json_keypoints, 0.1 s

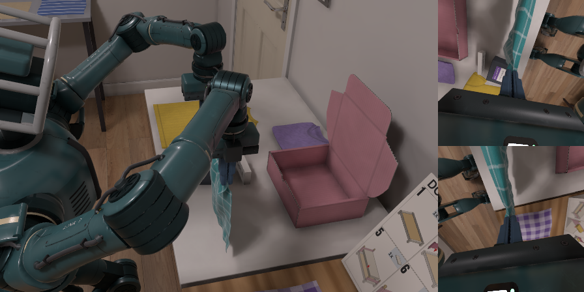R 430 -104 257, 0 -2 -100, 100 -1 0, 2. L 429 94 269, -1 -1 -100, -100 0 1, 2. Base. Camera 249 -710 830, 20 76 -61, 97 -23 3
{"right": {"points": [430.1, -102.0, 377.4, 418.6, -103.7, 257.4, 440.7, -104.0, 257.4]}, "left": {"points": [430.6, 94.3, 388.6, 418.2, 93.5, 268.8, 440.0, 93.6, 268.5]}, "base": [0.0, 0.0, 0.000]}

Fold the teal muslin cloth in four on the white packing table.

{"right": {"points": [428.0, -101.7, 380.0, 417.3, -103.5, 260.1, 437.3, -103.8, 260.0]}, "left": {"points": [428.0, 94.1, 392.3, 416.5, 93.3, 272.4, 436.5, 93.3, 272.2]}}
